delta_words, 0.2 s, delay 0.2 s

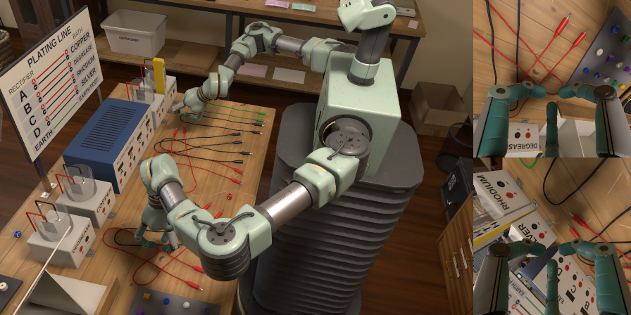R -160 888 1168, -58 74 33, -3 39 -92, 23, tips 0 -19 132, 17 10 133, -16 10 133. L -152 892 577, -3 98 -22, 69 -13 -71, 22, tips 0 19 132, 17 -9 133, -17 -10 133. Base. Camera 1829, 4 69 72, 100 -6 0

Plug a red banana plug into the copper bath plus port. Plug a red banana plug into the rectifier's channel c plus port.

R right 9 down 65 near 21 tipaway 13 cw 8 tipright 28 open 1t500500501i500500500m500500500 L right 69 down 61 near 2 tipnear 7 ccw 23 tipright 27 open 1i500500500m499501500 B500500500
